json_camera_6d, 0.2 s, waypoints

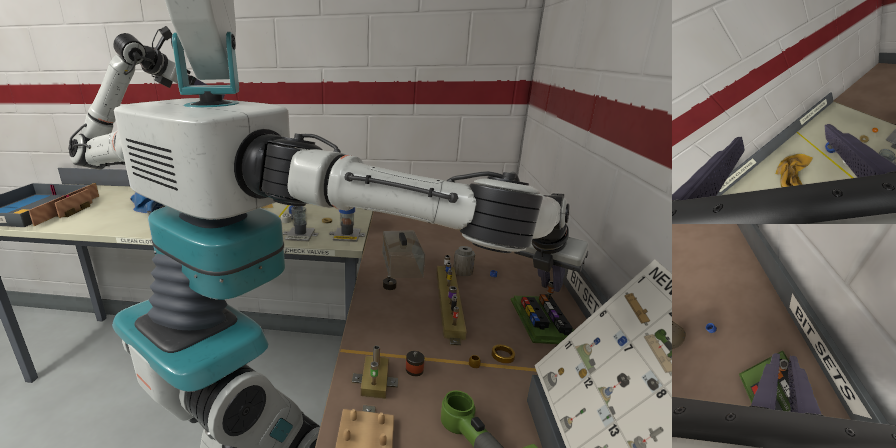R 492 134 940, 40 61 69, 73 25 -64, 15. L -404 -417 1282, 48 12 87, 75 45 -48, 128. Base. Camera 564, -2 -92 -38
{"right": {"position": [0.492, 0.134, 0.940], "rotation": [0.558, -0.756, 0.342, 0.729, 0.248, -0.638], "gripper": 0.015}, "left": {"position": [-0.404, -0.417, 1.282], "rotation": [0.447, -0.886, -0.126, 0.754, 0.449, -0.479], "gripper": 0.128}, "base": [0.000, 0.000, 0.000]}

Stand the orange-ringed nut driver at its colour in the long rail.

{"right": {"position": [0.491, 0.134, 0.941], "rotation": [0.562, -0.751, 0.347, 0.729, 0.252, -0.637], "gripper": 0.028}, "left": {"position": [-0.404, -0.418, 1.282], "rotation": [0.446, -0.886, -0.127, 0.754, 0.449, -0.479], "gripper": 0.128}, "base": [0.000, 0.000, 0.000]}
